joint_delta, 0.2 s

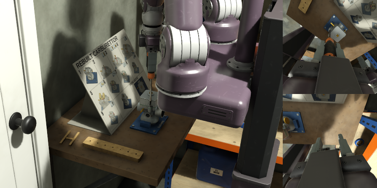R joints 42 12 70 81 0 18 -56, 286 -397 172, -1 1 -100, 22 -97 -1, 50. L joints -57 23 36 88 1 34 87, 271 -140 267, -1 1 -100, 51 -86 -1, 32. Torso joints 877. Base. Camera -191 1050 852, 34 -81 -48, -92 -40 3

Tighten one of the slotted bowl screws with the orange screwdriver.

L498501501500491496497491 B500500500
